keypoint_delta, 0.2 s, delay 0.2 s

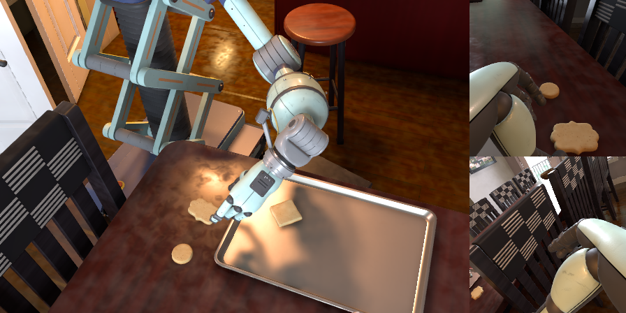R -584 573 785, 85 48 -20, -23 0 -97, 96, tips 15 -12 123, 21 106 124, 4 106 125, -13 107 122. L -73 726 538, -54 79 27, 45 0 89, 43, tips 16 -7 119, 15 -87 120, 6 -44 74, -10 -40 66. Camera 783, -5 74 67, 100 7 0

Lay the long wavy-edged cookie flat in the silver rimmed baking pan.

R500500500500500500500500500 L495504502498501495502501503t500500500m500500499r500500500
